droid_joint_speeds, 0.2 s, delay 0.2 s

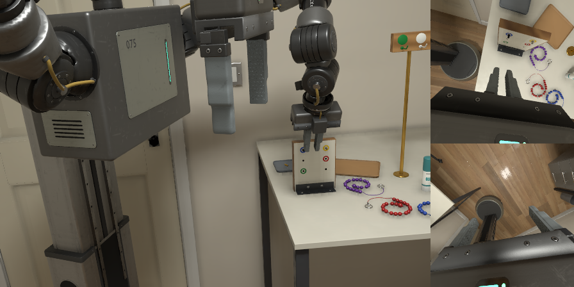R joints -28 141 44 109 -76 42 146, 453 -357 428, 0 0 -100, 0 -100 0, 110. L joints 112 14 -128 115 -73 17 115, 429 242 172, -16 35 -92, 92 40 0, 15. Torso joints 887. Base. Camera 593 -773 536, -37 87 -32, 93 36 -8

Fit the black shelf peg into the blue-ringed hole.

[-0.01, 0.01, -0.01, -0.02, 0.00, 0.00, -0.01, 0.00, -0.01, 0.00, 0.00, -0.02, 0.00, 0.01, -0.02, 0.86, 0.000, 0.000, 0.000, 0.00]
